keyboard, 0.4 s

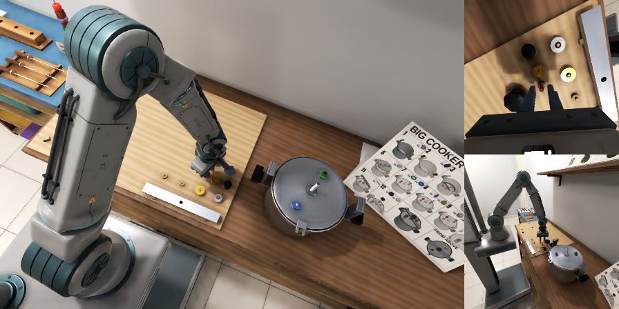R 7 796 345, 0 100 0, -65 -1 -76, 24. Base. Camera 1626, 10 88 46, 99 -11 0

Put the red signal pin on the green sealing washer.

> f8
